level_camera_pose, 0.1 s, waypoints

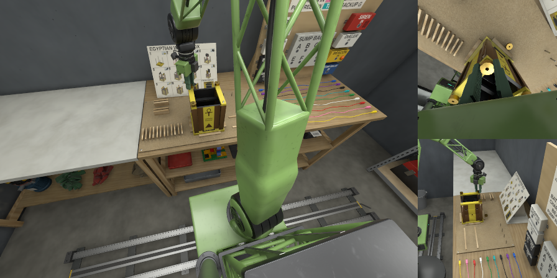R -92 407 617, 0 100 0, 40 0 91, 24. Camera 599, 0 81 59, 100 0 0
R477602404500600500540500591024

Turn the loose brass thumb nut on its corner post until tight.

R477602404500600500570500571014
